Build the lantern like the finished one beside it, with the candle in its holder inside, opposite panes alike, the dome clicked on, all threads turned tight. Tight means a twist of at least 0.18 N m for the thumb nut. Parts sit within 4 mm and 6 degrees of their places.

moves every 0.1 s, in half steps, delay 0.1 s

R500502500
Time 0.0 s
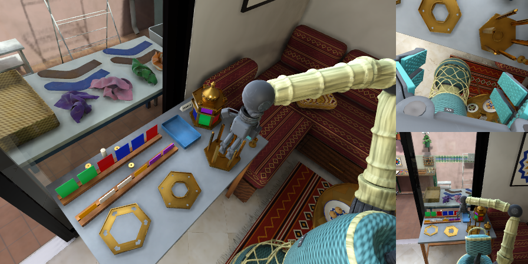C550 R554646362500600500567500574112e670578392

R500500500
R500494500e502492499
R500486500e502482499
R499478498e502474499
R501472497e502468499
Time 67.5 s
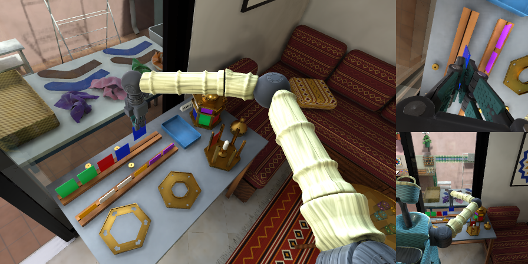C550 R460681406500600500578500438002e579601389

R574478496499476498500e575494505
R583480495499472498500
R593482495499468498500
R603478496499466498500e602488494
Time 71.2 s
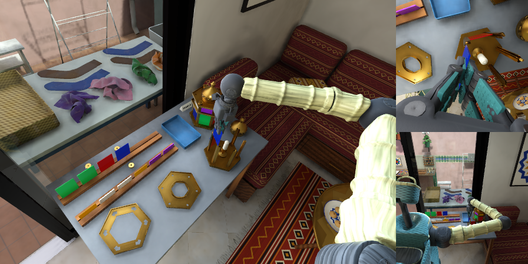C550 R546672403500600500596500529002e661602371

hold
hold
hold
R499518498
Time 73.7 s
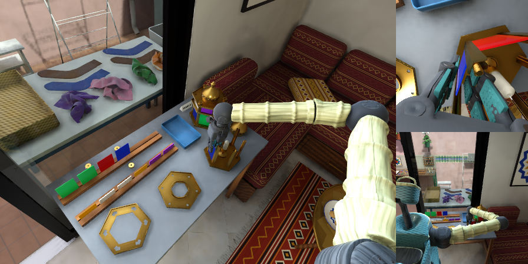C550 R546706403500600500596500529020e656608374

R499478498
R499452498e513494491
R499430498e515492490
R499420498
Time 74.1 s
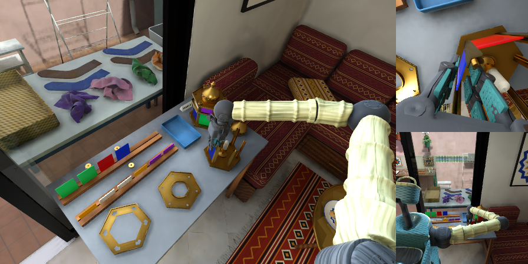C550 R546699403500600500596500529020e658607373

R499420498
R497426499
R490438499500502500500
R481454496500506500500
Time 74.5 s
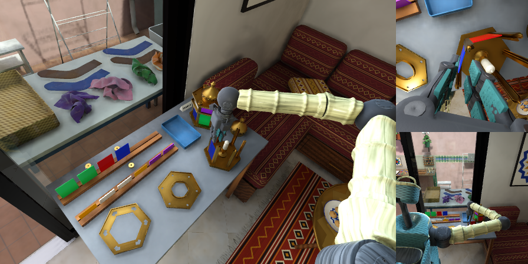C550 R545682403500600500596500529020e660603372

R468472495499510498500
R453484495499512498500
R440494492500514500500e449502527
R428504490502520499503
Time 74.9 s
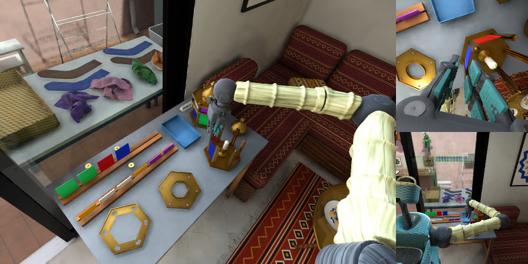C550 R539677402500600500597500523020e655601375

R416512489502524499500
R403514488501526502504
R397518487501528502500
R397518487500528500500e400502531
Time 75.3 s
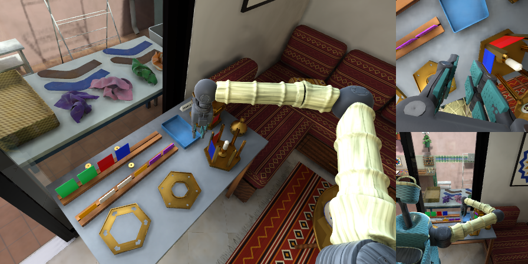C550 R521679400500600500600500505024e638601382

R396518485500528500500e400508526
R395520486501528502500e399510522
R395520486501528502500e399510518
R396520485501528502503e395510513
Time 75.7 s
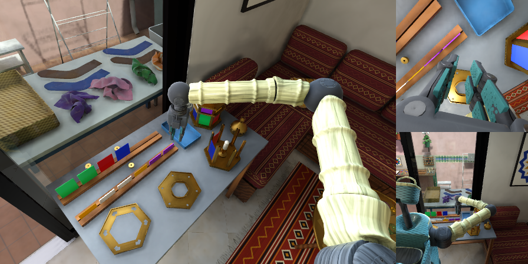C550 R494684397501600500598499481024e609602389

R396522485501530502500e395512508
R397520487501530502500e401512504
R398520489501528502500e401514499
R398522489501528502500e400516495
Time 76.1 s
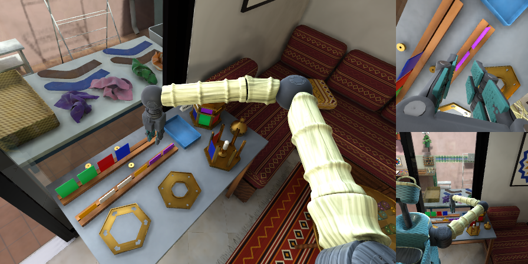C550 R471688394501600499591499459027e586605390

R403520488501528502500e407516490
R408516489503524501503e412514487
R421514490503522501500e421512486
R434512491501518502500e438512486
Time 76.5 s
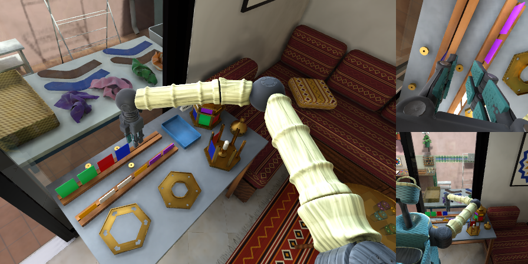C550 R453693392501600500582499443027e570608388

R451510495501514502500
R463510496501510502500
R475516495501506502500
R486520497
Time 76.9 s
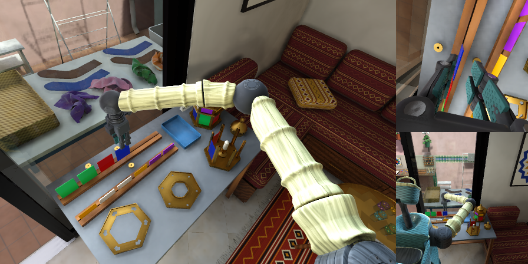C550 R440696390500600500575500434030e556610385

R494514499500502500500
R501504502
hold
hold
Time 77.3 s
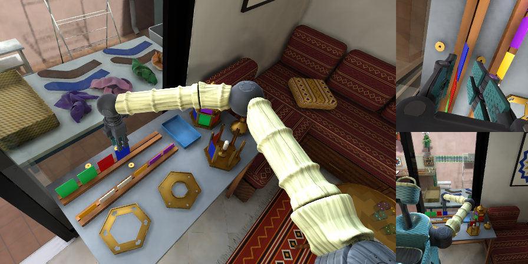C550 R439698390500600500574500433030e555611385

hold
hold
R500512500
R502524499
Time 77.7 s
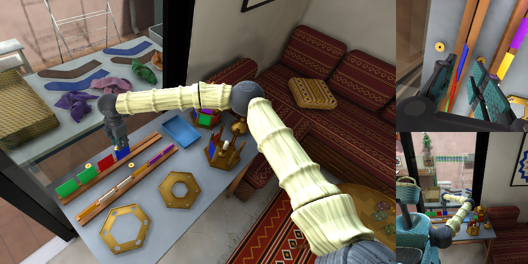C550 R439699390500600500574500433030e555611385

R503532501
R501534502
R500532500e496522498
R500524500
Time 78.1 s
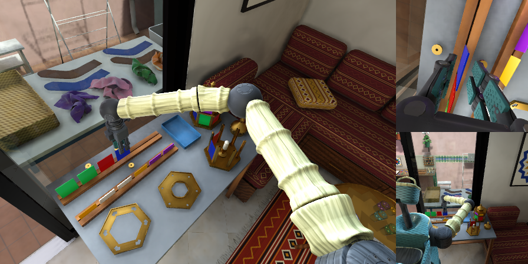C550 R439706391500600500574500433030e555614384

R502512499
R501504497
hold
hold
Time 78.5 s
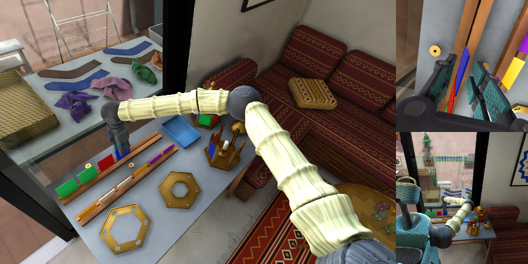C550 R439708390500600500574500433030e554616384

R500498500500500500470
hold
hold
hold
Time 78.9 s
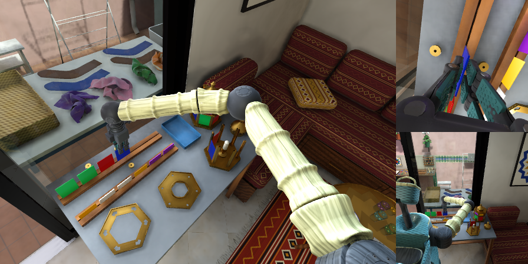C550 R439708390500600500574500433002e555616384

hold
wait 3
R499478498
R499454498
R500430500e508470504
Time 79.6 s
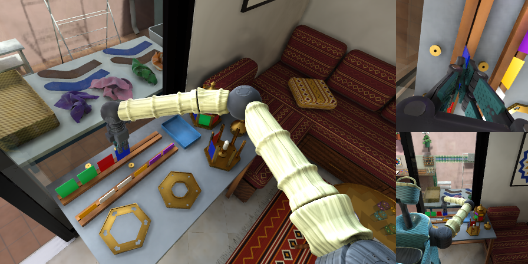C550 R439705390500600500574500433002e555613384

R500418500e511464505
R506424501e511466505
R511434502500498500500
R521446503500494500500
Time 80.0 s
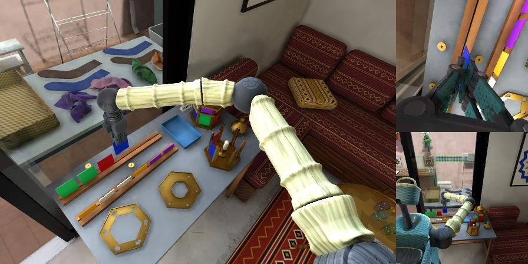C550 R440689391500600500574500433002e559605386

R534458504499492498500
R549468508499490498500e548486511
R562474509500486500500e567492513
R577482514500484500500e581490513
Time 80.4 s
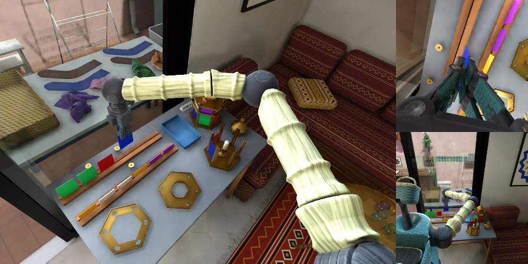C550 R449680392500600500579500438002e570601388

R587484514499482498500e584488511
R595482513499478498500e595490509
R601480514499478498500e600492505
R605480516499478498500e607492501
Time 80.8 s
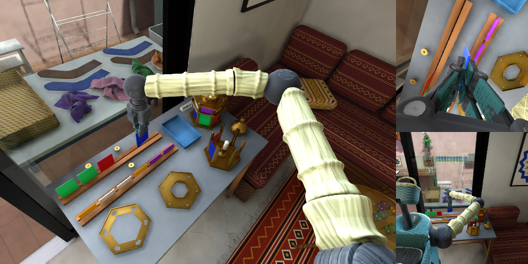C550 R469676395500600501587500451002e591599390

R606482518499478498500e603492496
R603482517499478498500e603492491
R602482516499478498500e602496487
R602480516499478498500e600502484
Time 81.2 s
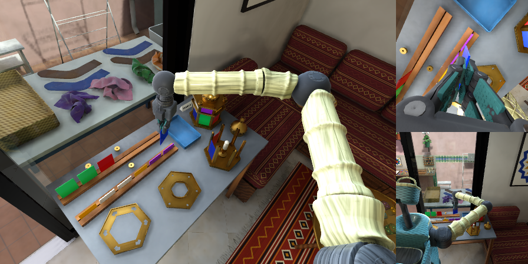C550 R492672399500600500594500466002e614597388

R605480516499478498500
R603480517500478500500
R603482517500478500500
R604484515499476498500e593506466
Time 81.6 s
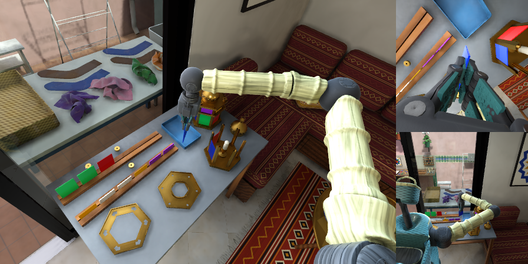C550 R515668403499600500599501483002e637597382

R604486515499476498500e591514463
R603488517499478498500e589512460
R603490517499478498500e586512456
R605492516500478500500
